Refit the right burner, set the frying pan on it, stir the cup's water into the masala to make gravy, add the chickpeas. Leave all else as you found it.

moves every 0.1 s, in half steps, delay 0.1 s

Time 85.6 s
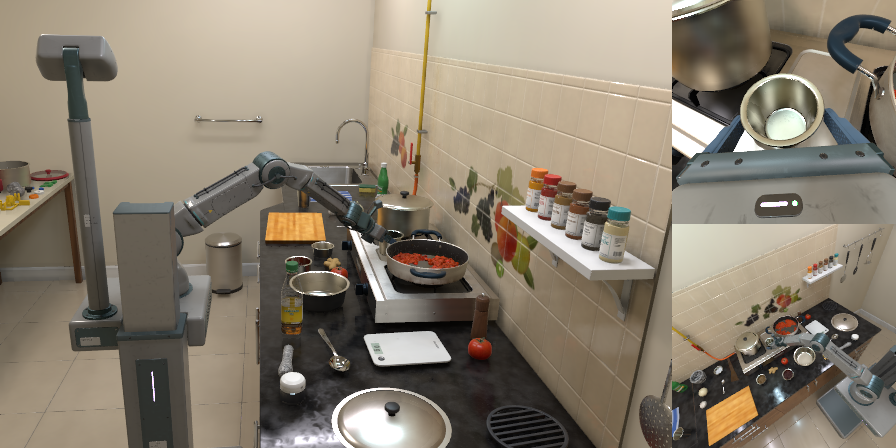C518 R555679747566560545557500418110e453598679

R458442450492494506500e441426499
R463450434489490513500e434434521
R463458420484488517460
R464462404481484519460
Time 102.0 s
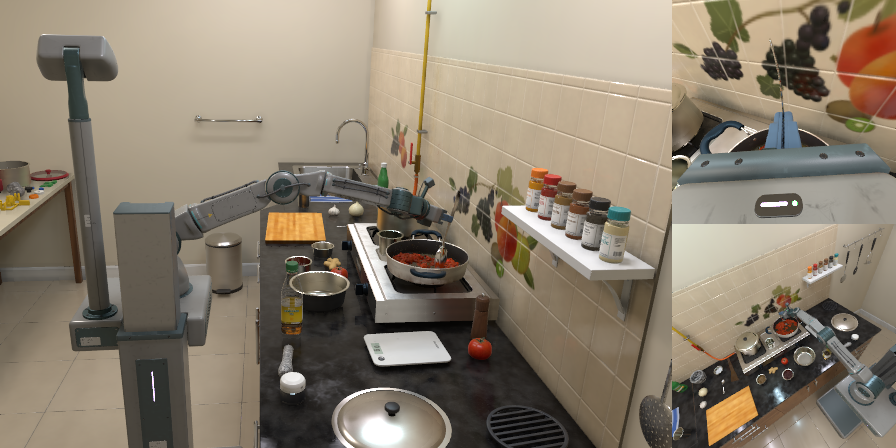C518 R597640699579537549553500415002e463608663

R393494542e429386503
R385498508e426390491
R392500466
R409500434
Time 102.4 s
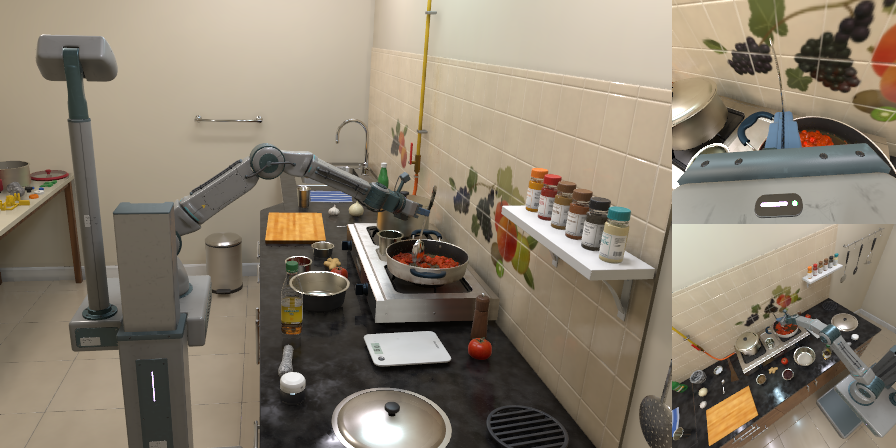C518 R578640709579537549553500415002e451588665

R442500402
R474500390
R517500385
R553500398
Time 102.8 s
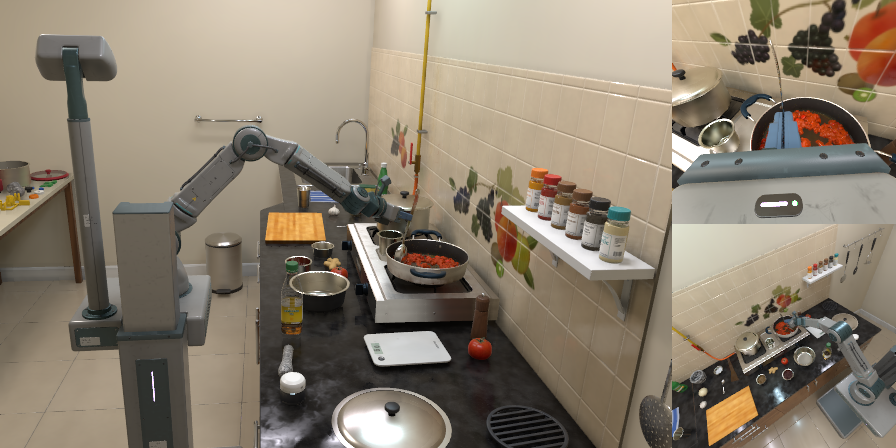C518 R565640693579537549553500415001e441576659

R585502424
R605502454
R612500494
R608500530
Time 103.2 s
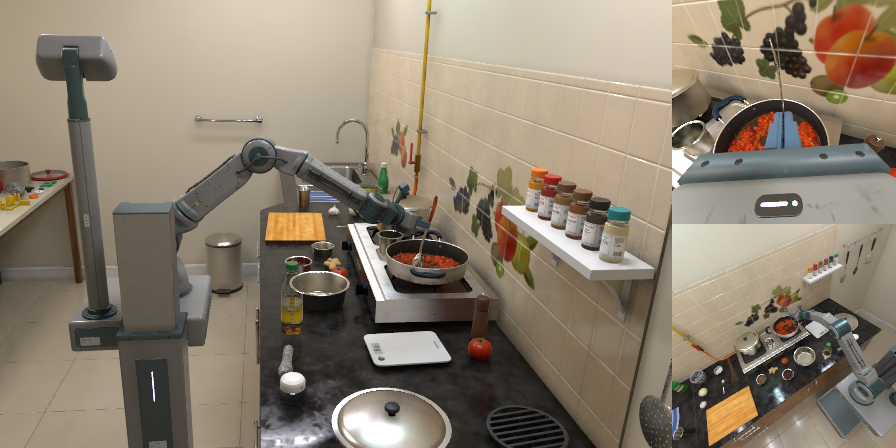C518 R579640677579537549553500415001e451585652

R588500569
R562498596
R523496614
R487496617
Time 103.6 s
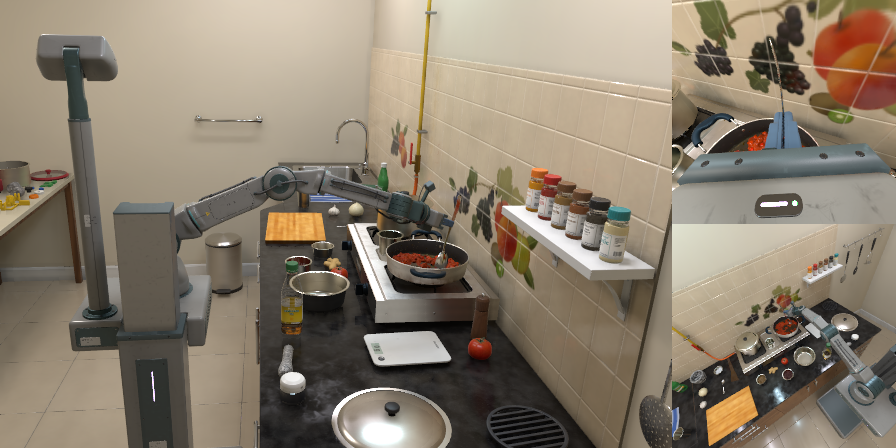C518 R597640687579538549553500415001e464606657

R448494604
R419496578
R395496541e429388507
R385500508e425392494
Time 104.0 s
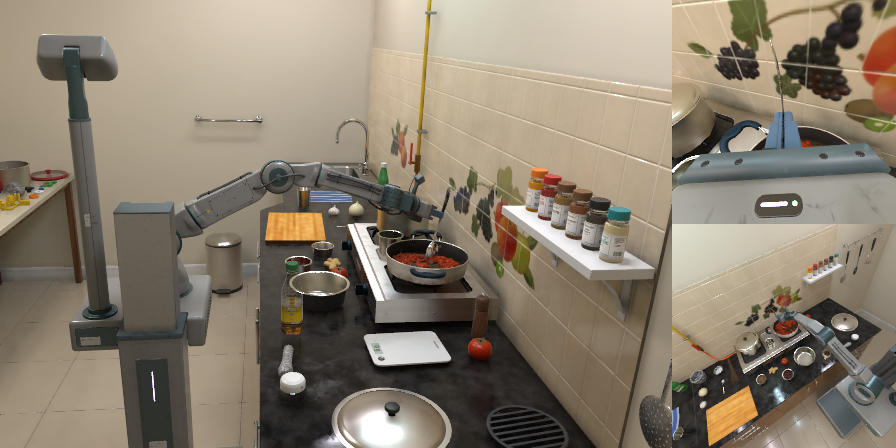C518 R590640708579537549553500415001e458599666

R392500466
R409500433
R442498402
R471500396
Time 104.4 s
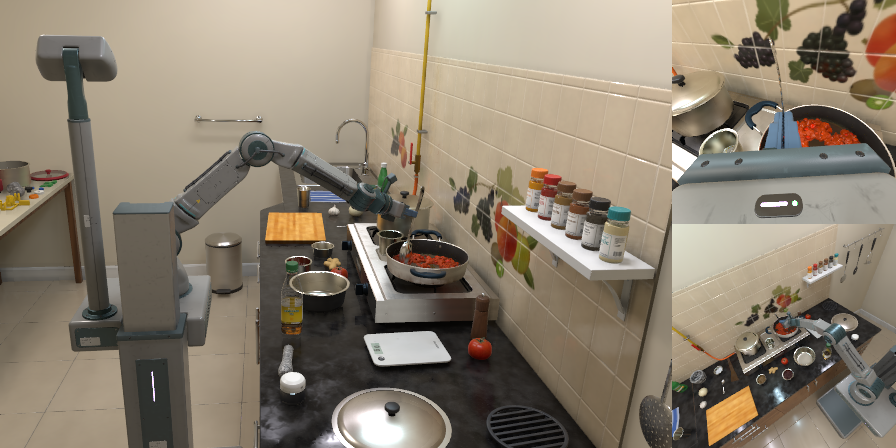C518 R568640704579537549553500415001e444580664

R492500423
hold
hold
hold
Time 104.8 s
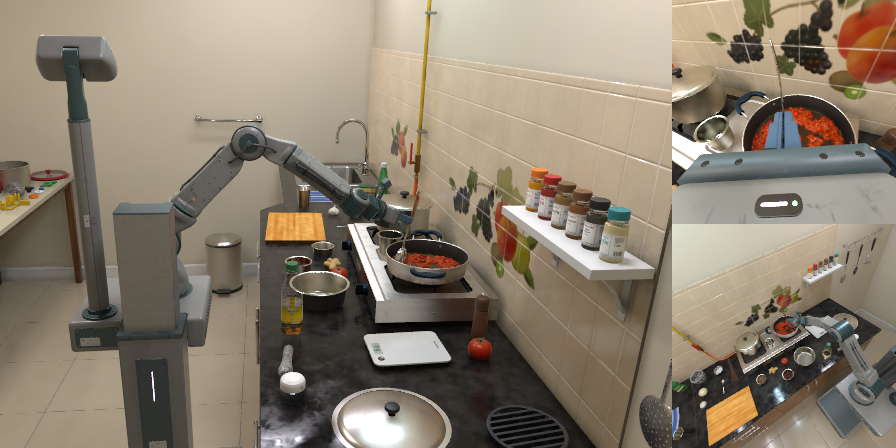C518 R564640689579537549553500415001e441575658

R501500497
hold
hold
hold
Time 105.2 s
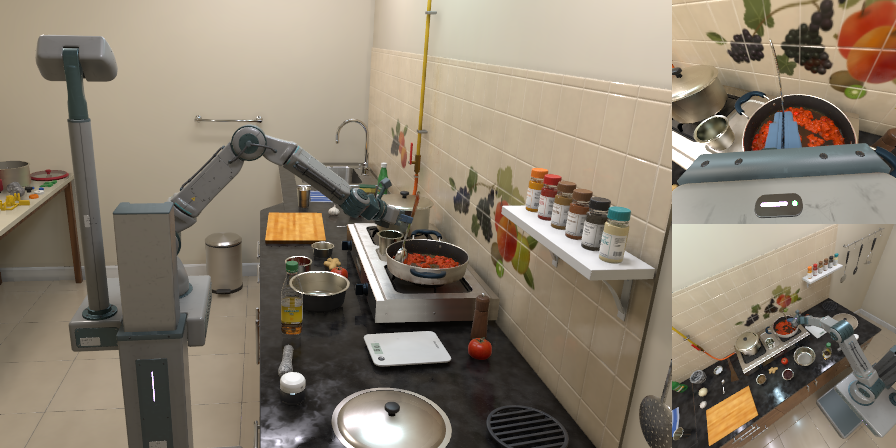C518 R564640689579537549553500415001e441576658

hold
hold
hold
hold
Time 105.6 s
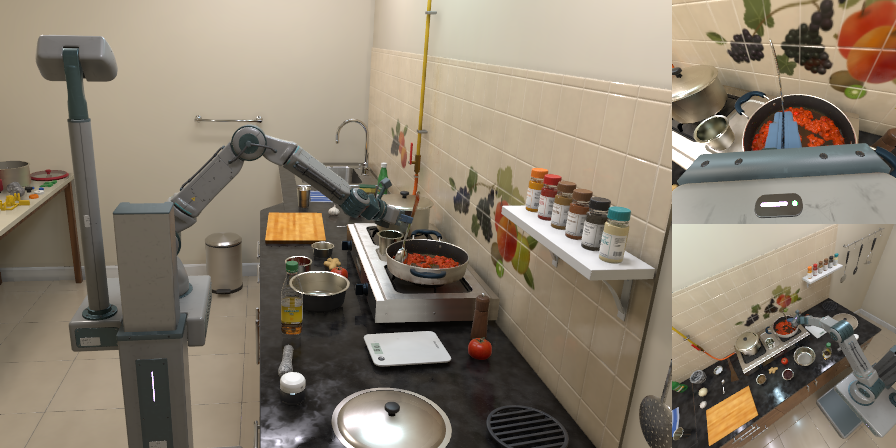C518 R564640689579537549553500415001e441576658

hold
hold
hold
hold
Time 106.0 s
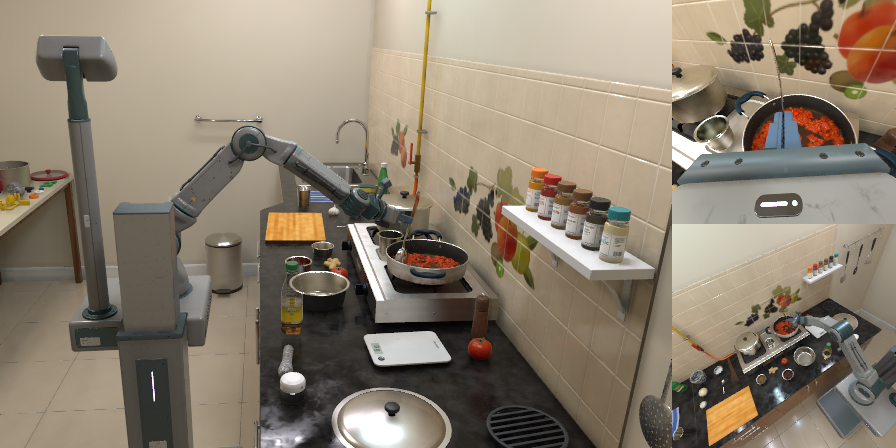C518 R564640689579537549553500415001e441576658

hold
hold
hold
hold
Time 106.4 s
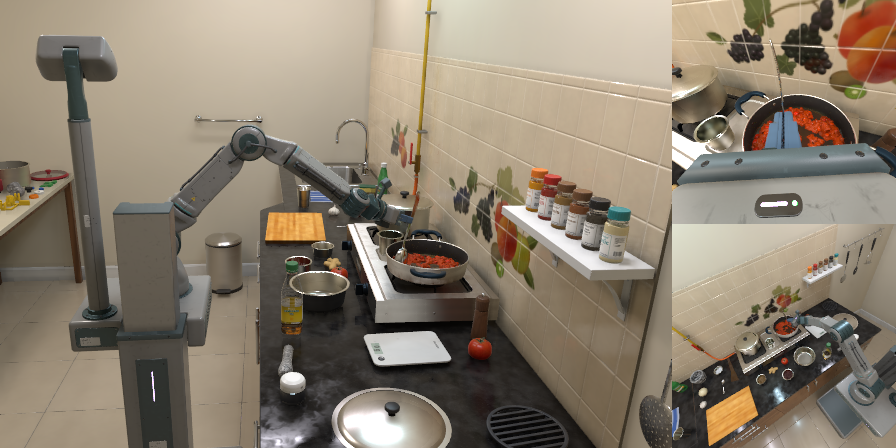C518 R564640689579537549553500415001e441576658

hold
hold
hold
hold
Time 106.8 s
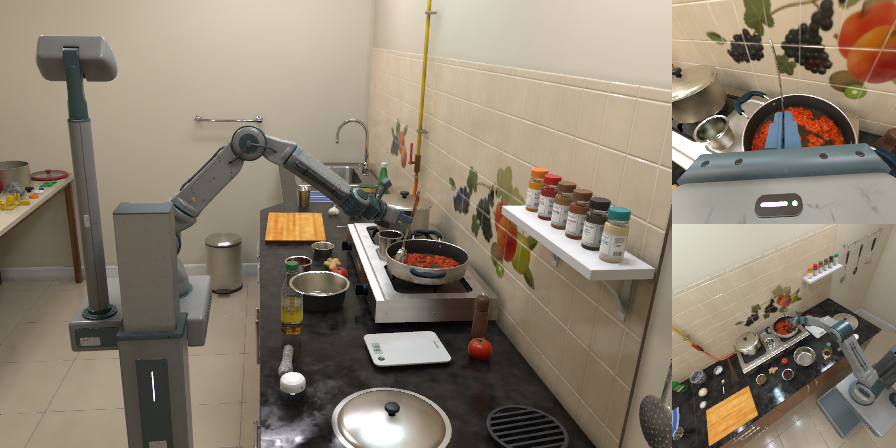C518 R564640689579537549553500415001e441576658

hold
hold
hold
hold
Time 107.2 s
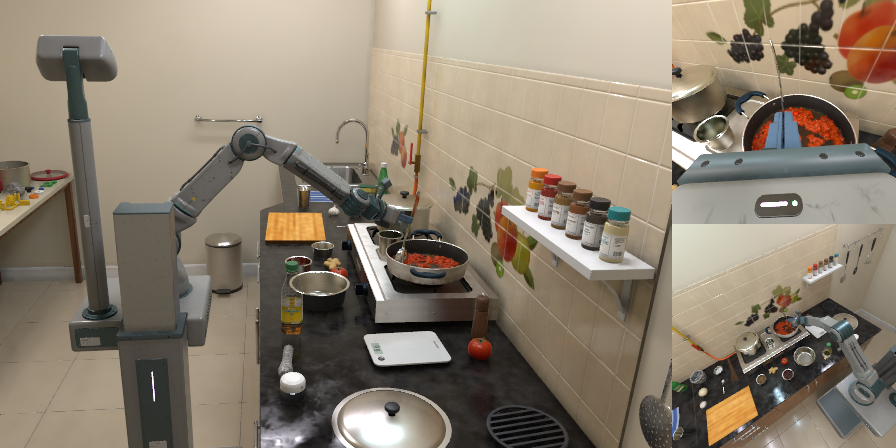C518 R564640689579537549553500415001e441576658

hold
hold
hold
hold
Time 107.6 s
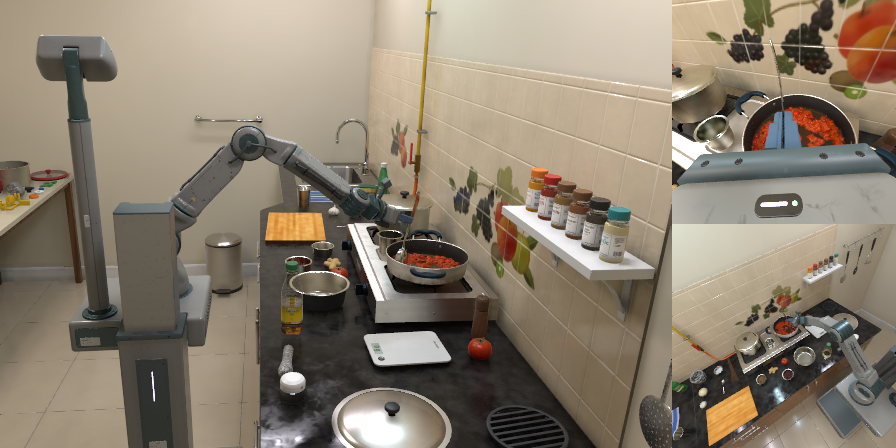C518 R564640689579537549553500415001e441576658

hold
hold
hold
hold
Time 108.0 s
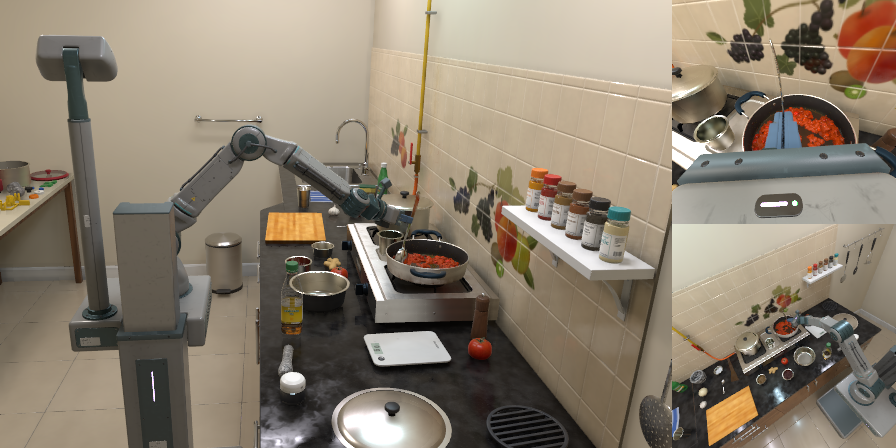C518 R564640689579537549553500415001e441576658

hold
hold
hold
hold
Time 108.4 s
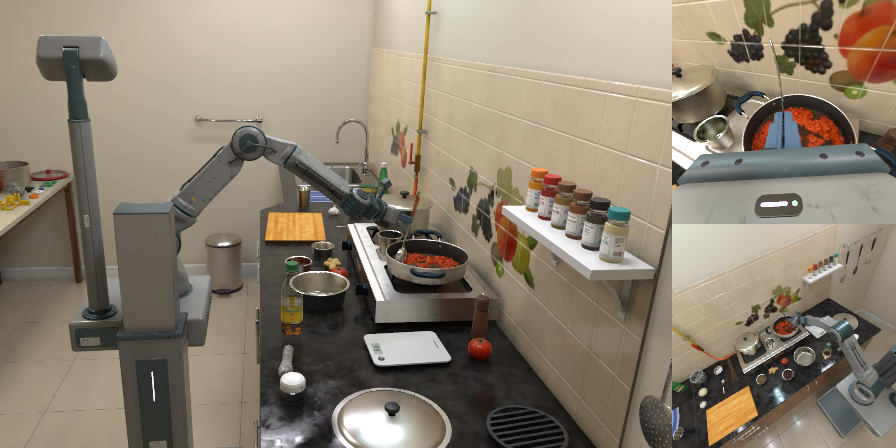C518 R564640689579537549553500415001e441576658

hold
hold
hold
R517494493504500491500
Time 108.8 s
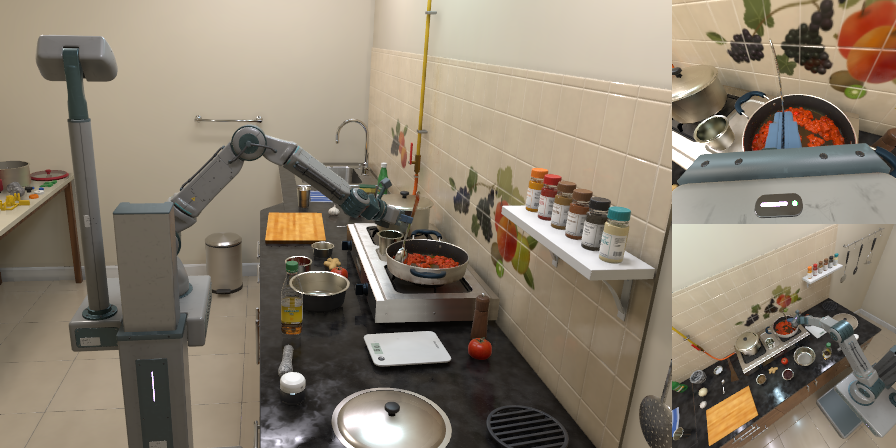C518 R564640689579537549553500415001e441576658

R534490487511500483500
R543490482514502479500
R537490485512502480500
R520490492507500487500
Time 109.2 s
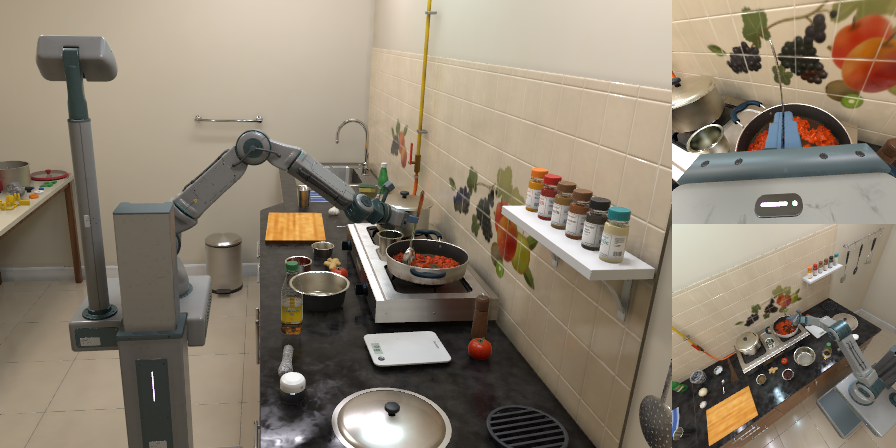C518 R570639687582527551553500415001e445579657

hold
hold
hold
hold
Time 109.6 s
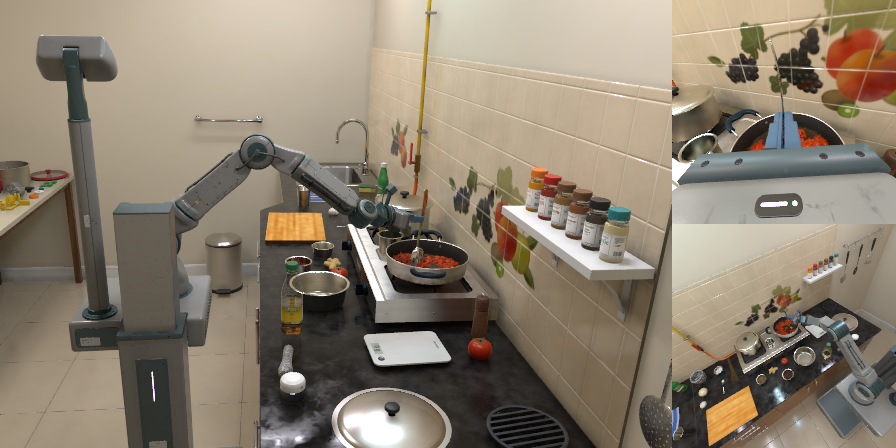C518 R572637686583521552553500415001e447582657

R500500500
hold
hold
hold
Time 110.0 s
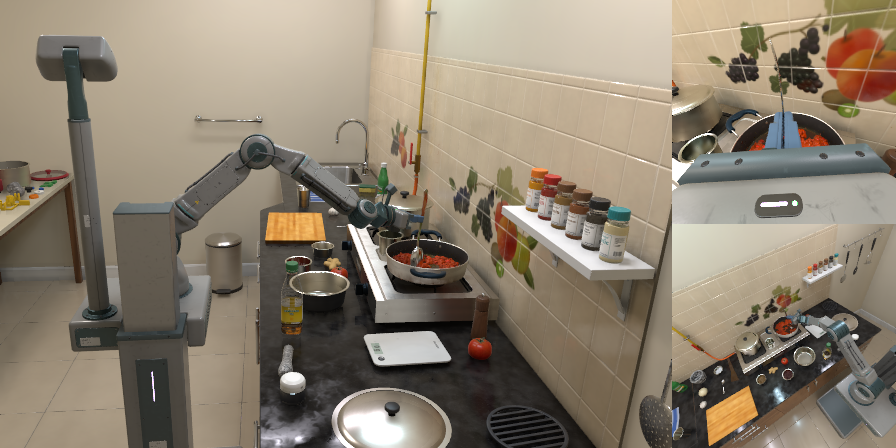C518 R572637686583521552553500415001e447582657

R500500500
R500504500
R500508500
R498510501
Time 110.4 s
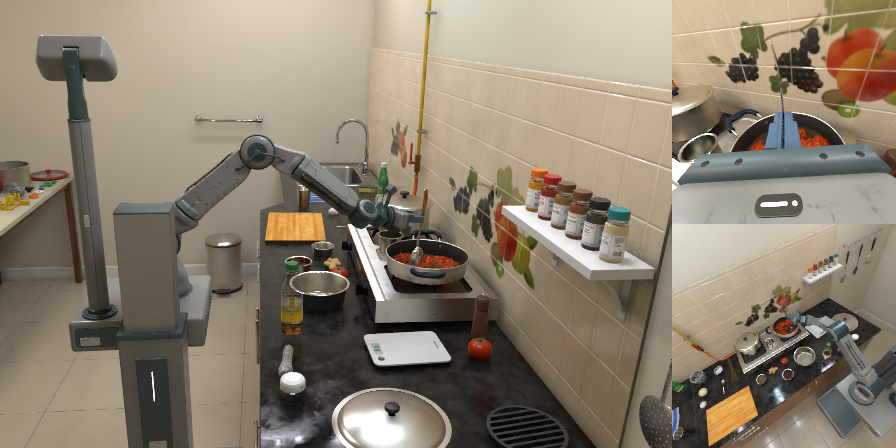C518 R573638686583521552553500415001e447582657

R498508501
R498506501
R500506500
R500506500
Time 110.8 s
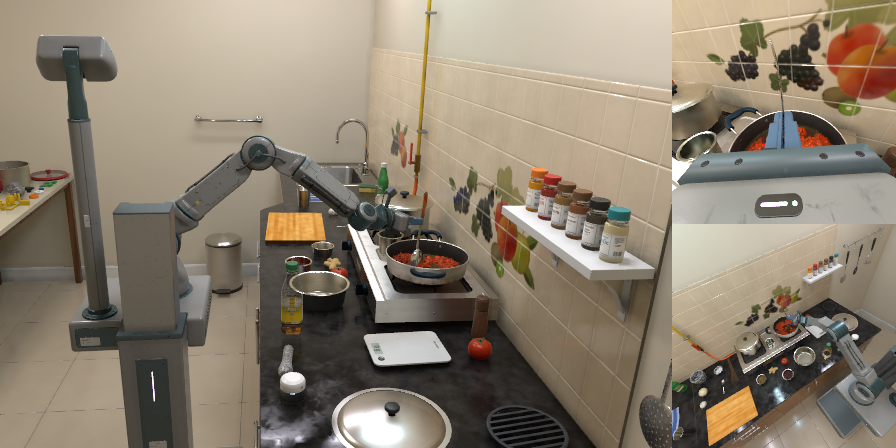C518 R572640686583521552553500415001e448582657

R500506500
R500500500
hold
hold
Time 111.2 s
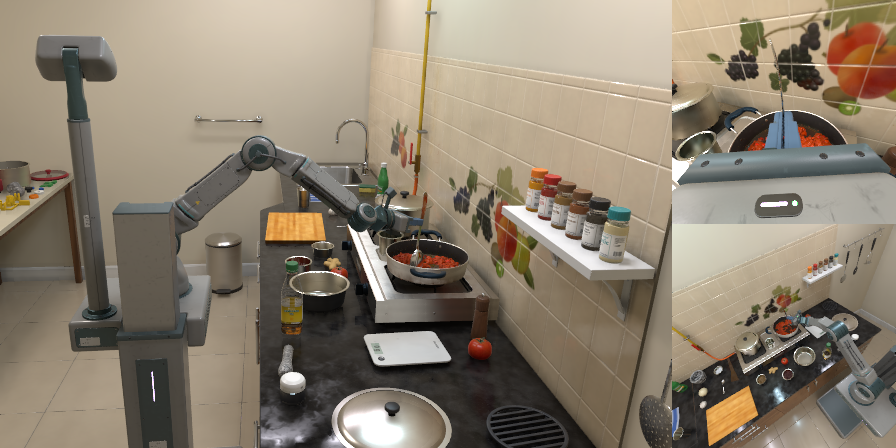C518 R572640686583520552553500415001e448583658

hold
hold
hold
hold
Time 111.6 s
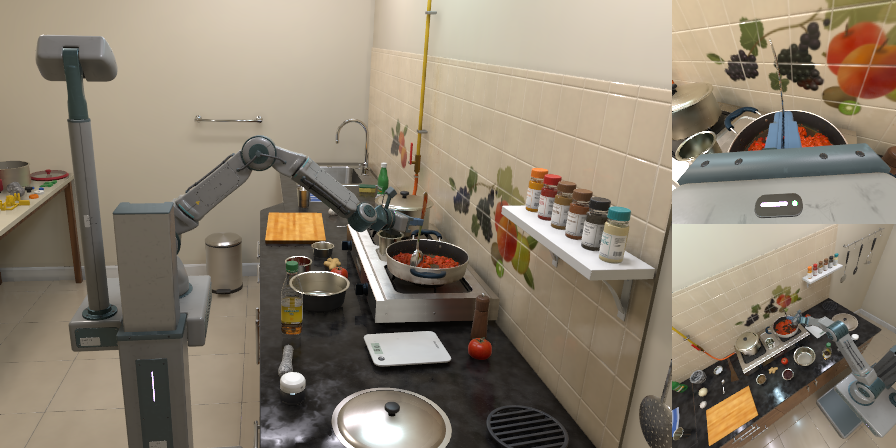C518 R572640686583521552553500415001e448583658

hold
R504500495
R527498482
R559496470
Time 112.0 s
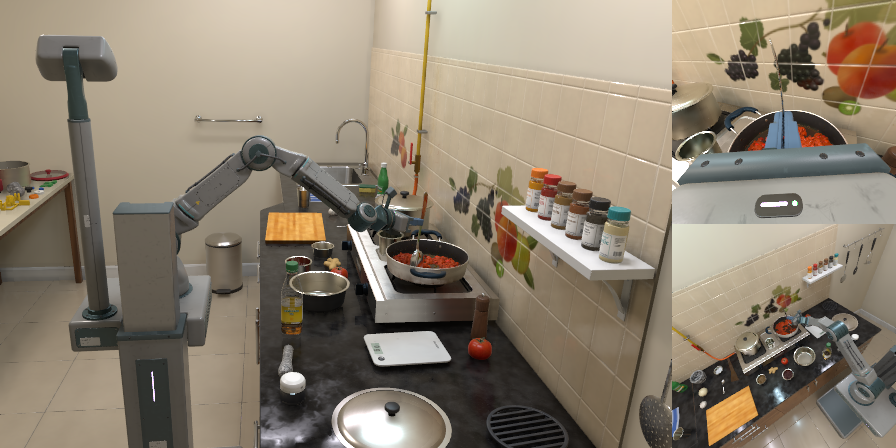C518 R573640686583521552553500415001e448583657

R596496481
R616498510
R604500552
R576500585
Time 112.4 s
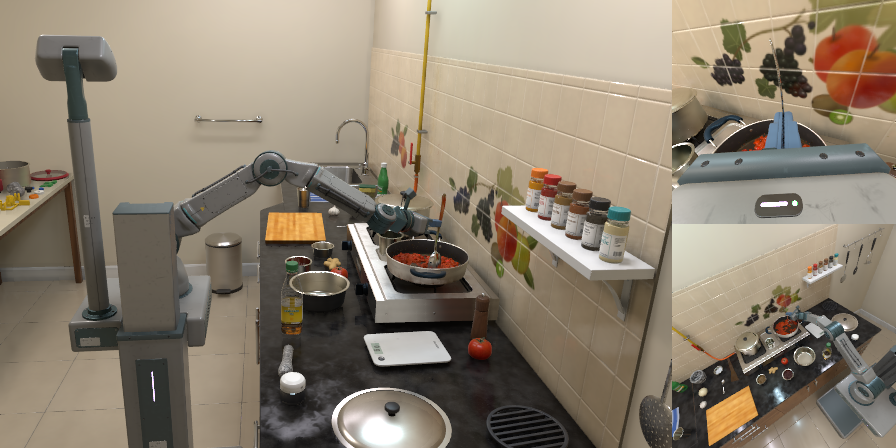C518 R589640683583521552553500415001e458596655

R532498610
R496496617
R454496607
R423496585e450426551
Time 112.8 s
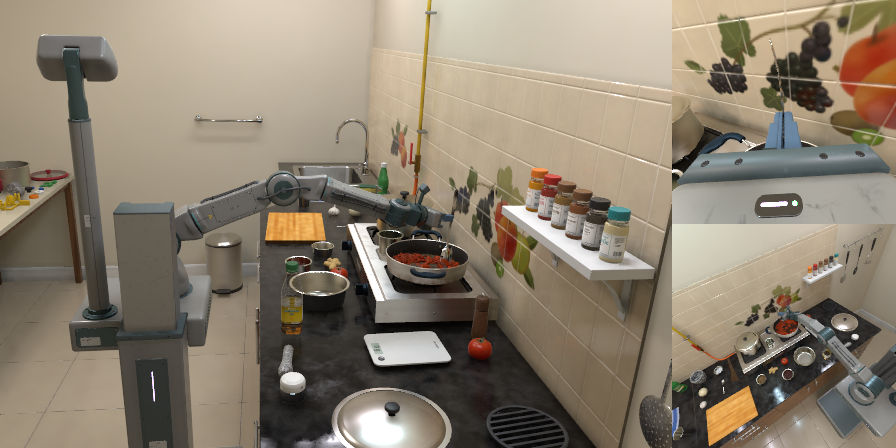C518 R598640702583521552553500415001e464609662

R398496551e433404544
R388498518
R391498473
R404498437
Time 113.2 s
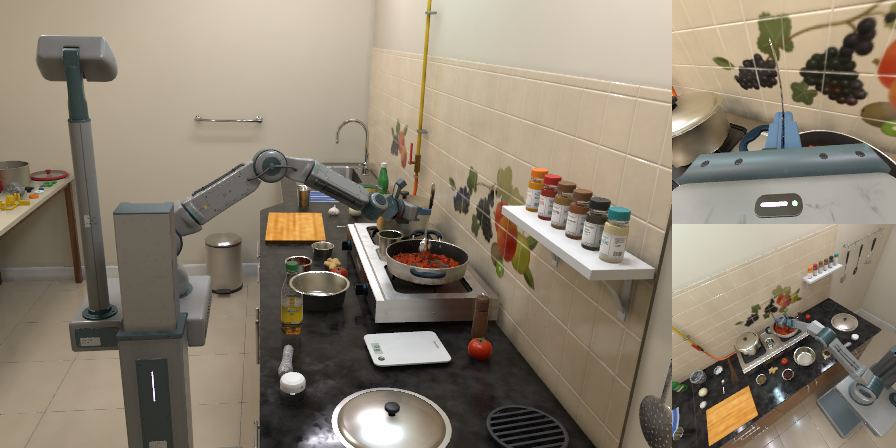C518 R580640714583521551553500415001e452592671

R434500408
R466500391
R508502385
R544500394
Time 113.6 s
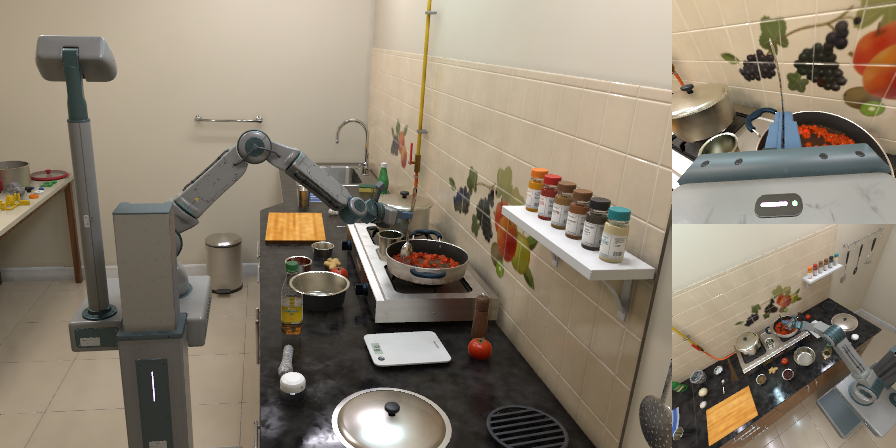C518 R566640699583520551552500415001e443580666

R577502419
R599500448
R611500487
R609500522
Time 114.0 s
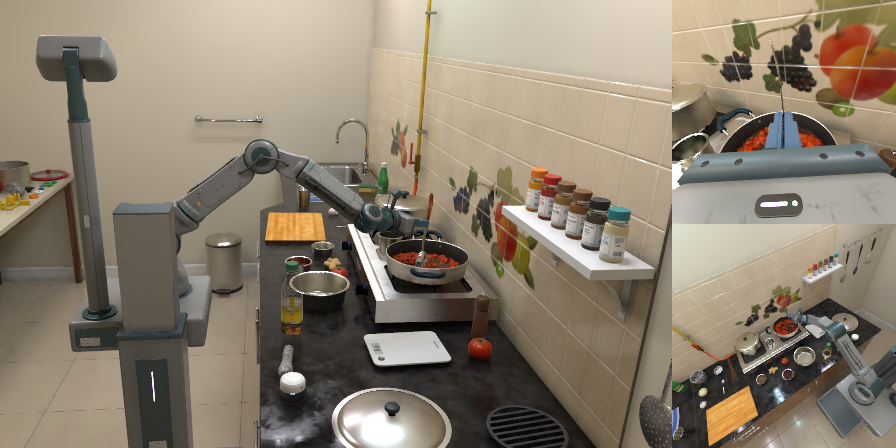C518 R579640681583521552553500415001e452587657

R593500562
R569498588
R530496610
R496498617
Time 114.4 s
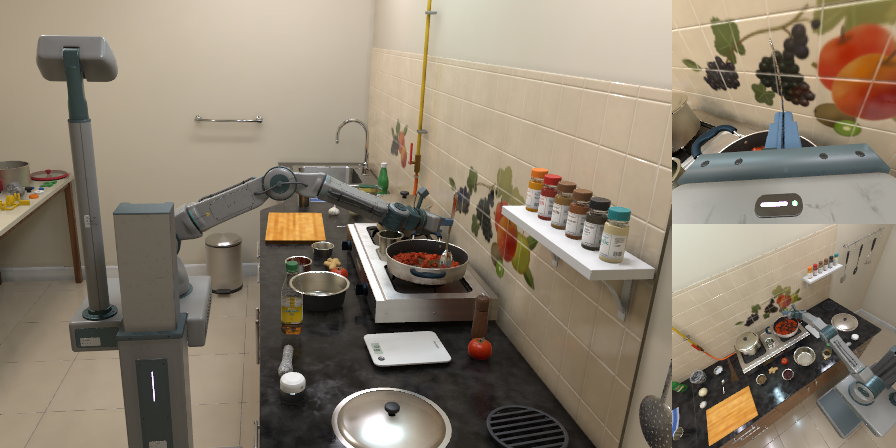C518 R598640690583521552553500415001e463606659

R454496607e470464559
R424498587e448428556
R398496551e432404547
R388498518
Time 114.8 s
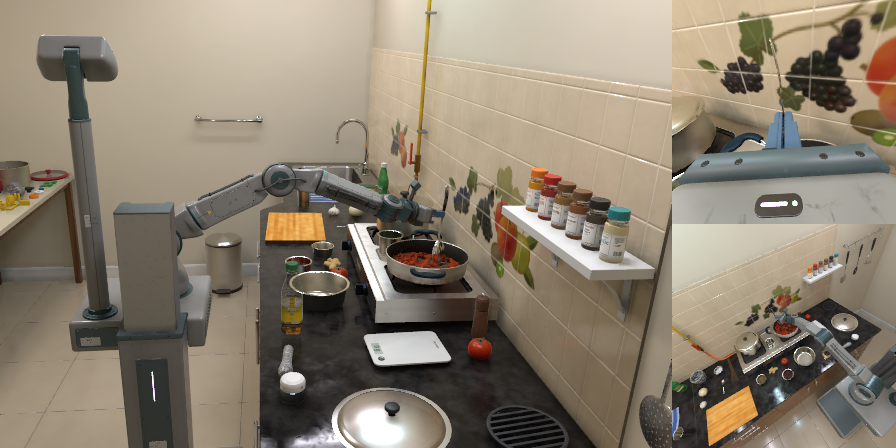C518 R591640711583521552553500415001e459602670

R393498472
R405498439
R434500408
R466500391
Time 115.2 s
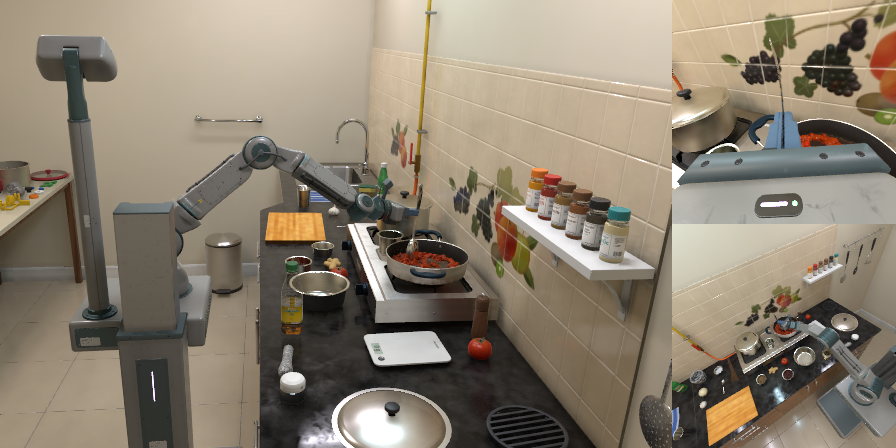C518 R570640709583520551552500415001e445584673

R509500387
R544500394
R576500417
R600502446
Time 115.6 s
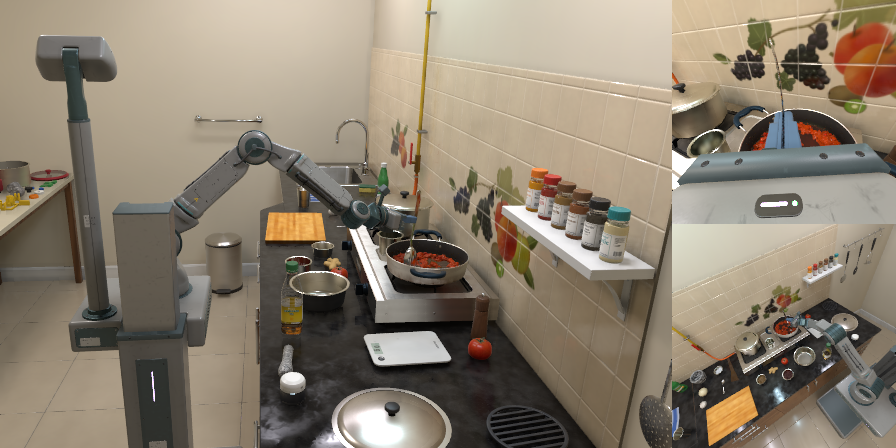C518 R569639688583520551553500415001e446581663

R611500487
R610502524
R591500563
R569500588
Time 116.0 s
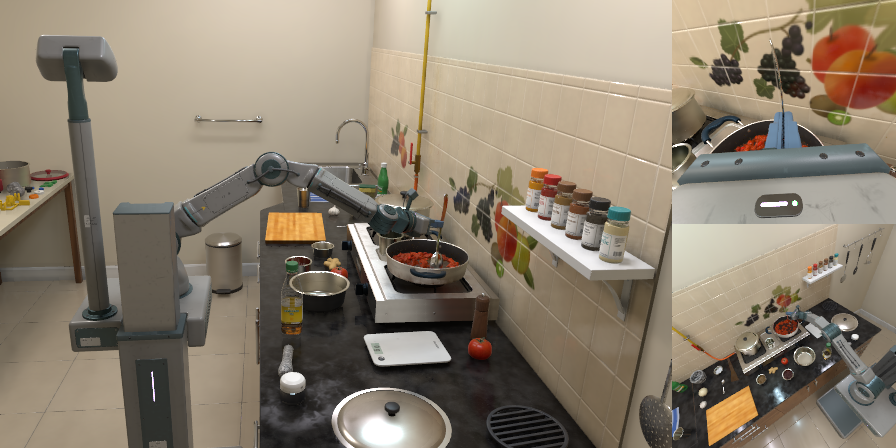C518 R590640683583521552553500415001e459597658

R532496610
R496496617
R454496607e467464562
R423498585
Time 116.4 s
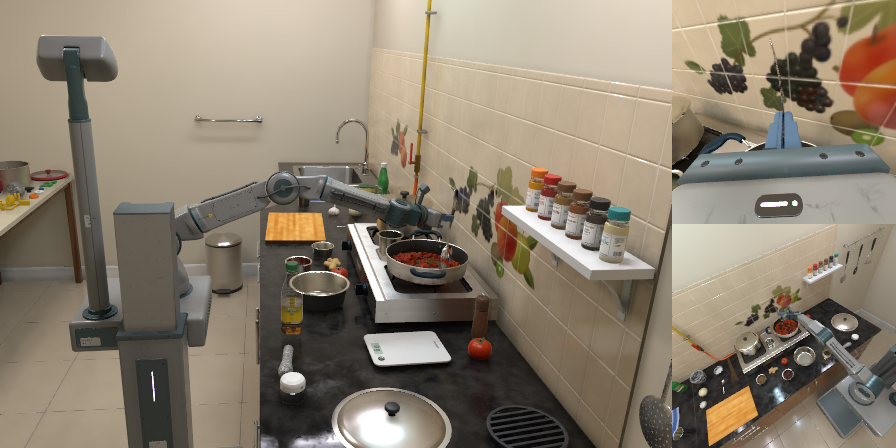C518 R598640702583521552553500415001e463610665

R398496551
R388498518
R391498473
R405500439
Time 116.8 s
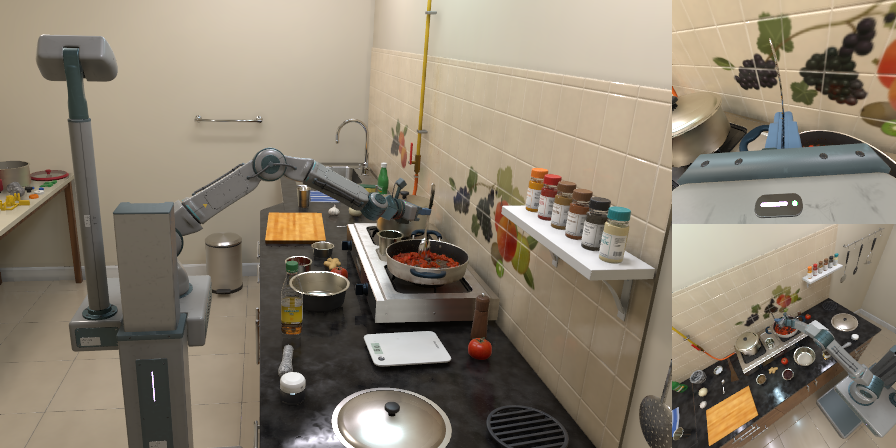C518 R580640714583520552553500415001e451593675

R434498408
R467500393
R509500387
R544502394
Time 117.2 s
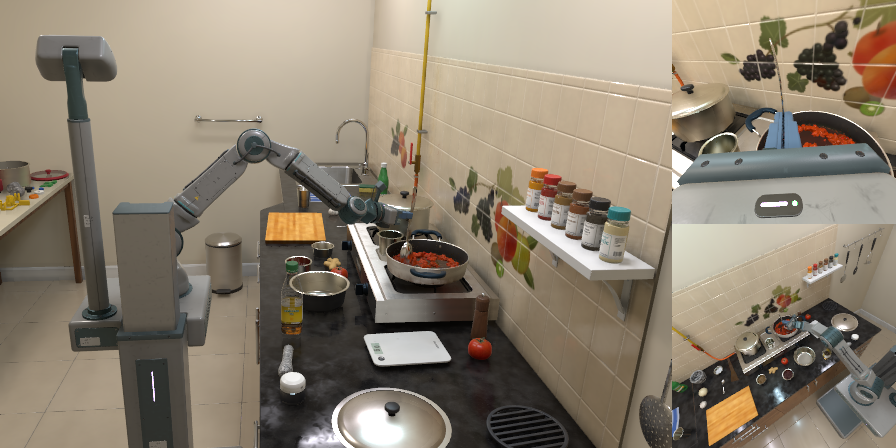C518 R566639698583520551552500415001e442580670

R578500416
R600502446
R611500487
R610500524
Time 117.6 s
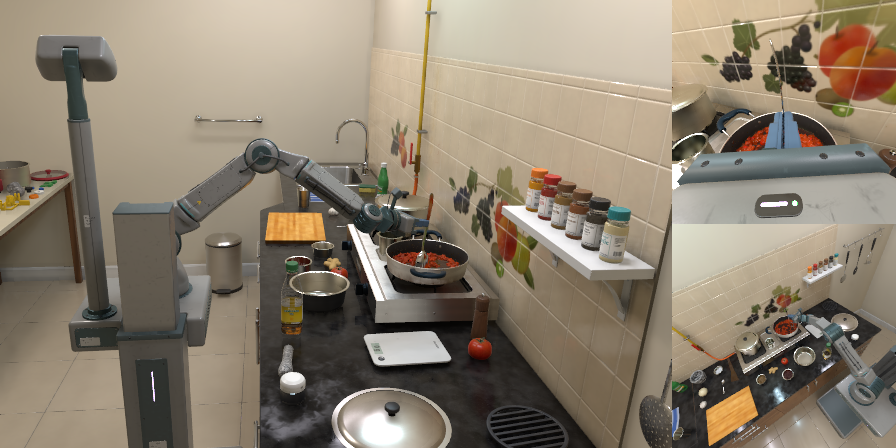C518 R579640681583521552553500415001e452588661

R591498563
R569500588
R530498610e516558548
R496498617e493520560
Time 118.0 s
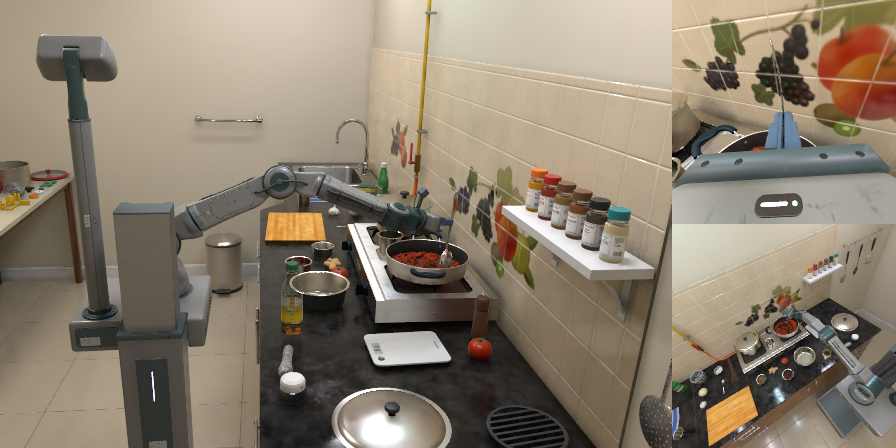C518 R598640690583521552553500415001e463607661

R453496610
R424496587
R398496551
R388498515
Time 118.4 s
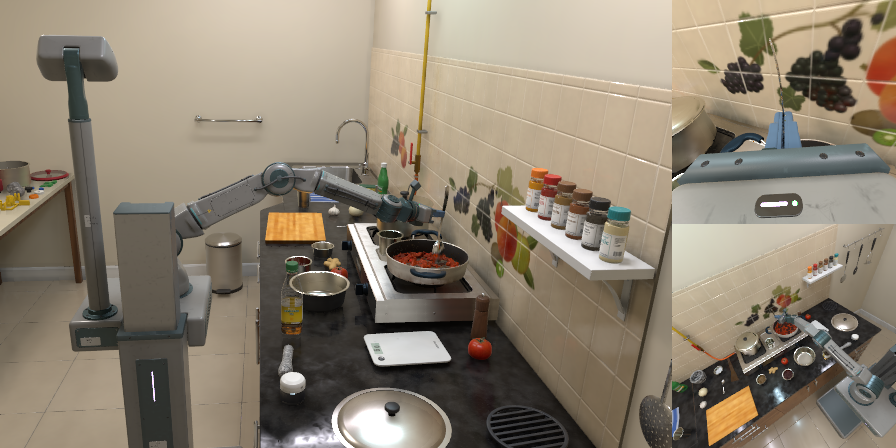C518 R591640711583521552553500415001e458603673

R391498473
R405500439e440426497
R434500408
R467500393
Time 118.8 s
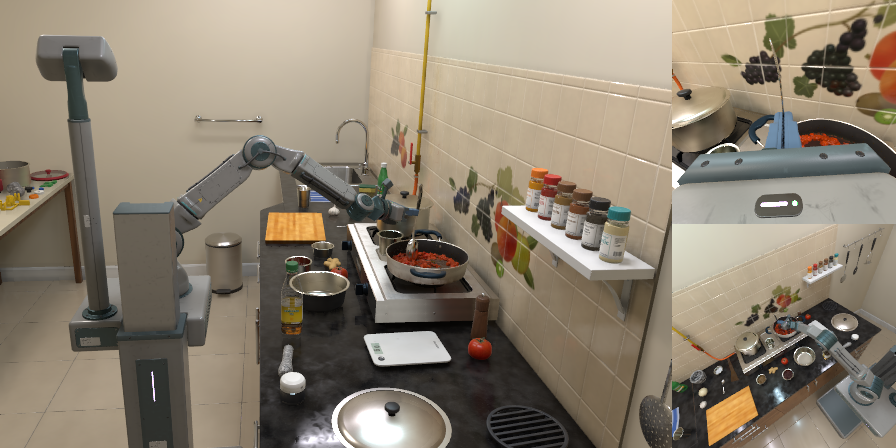C518 R570639709583520551553500415001e444585676

R509500387
R536500396
R535502432
hold
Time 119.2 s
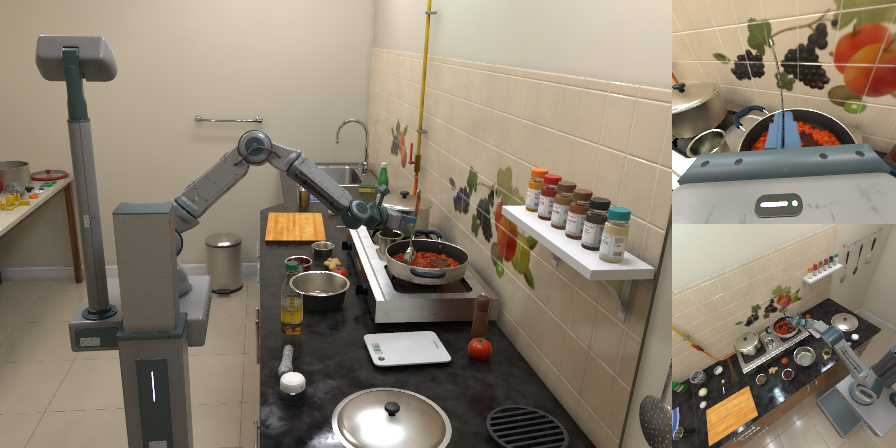C518 R569640688583521551553500415001e445582668

hold
hold
hold
hold
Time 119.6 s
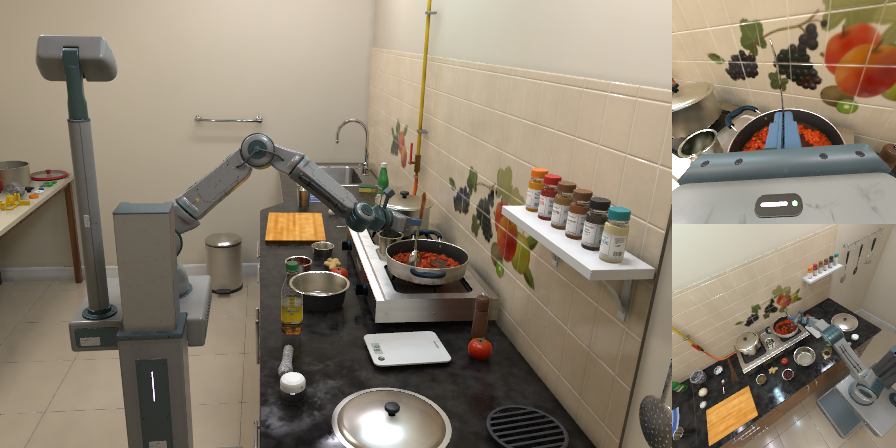C518 R571640684583521552553500415001e447583666

hold
hold
hold
hold
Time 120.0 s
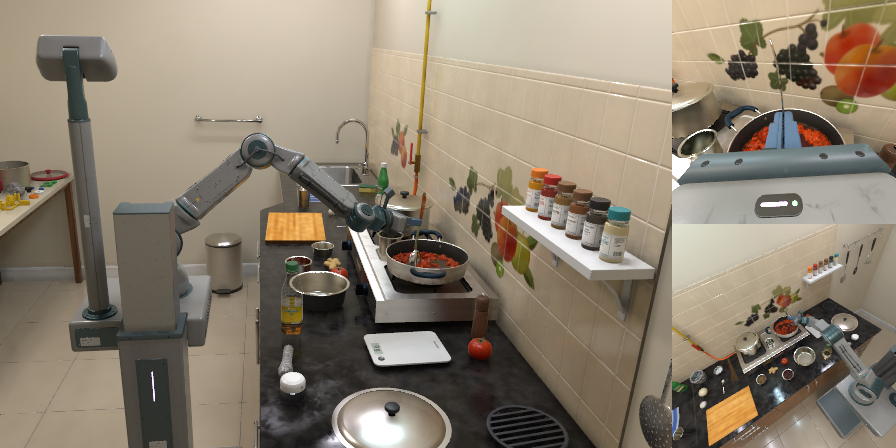C518 R571640684583521552553500415001e447583666

hold
hold
hold
hold
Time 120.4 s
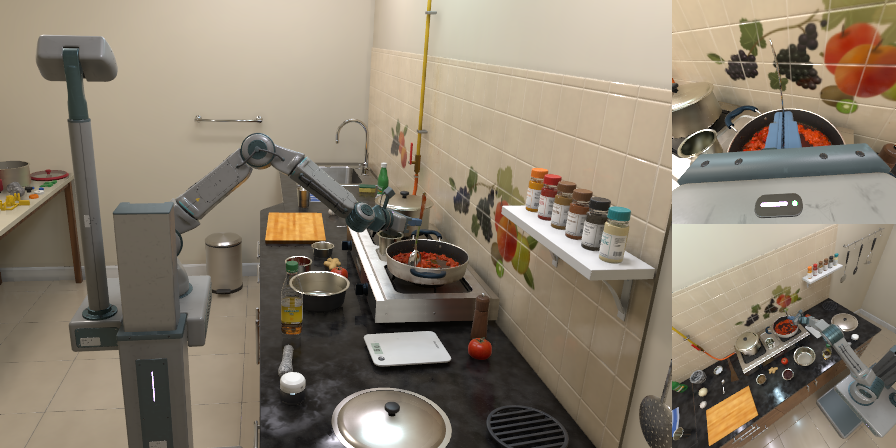C518 R571640684583521552553500415001e447583666

hold
hold
hold
hold
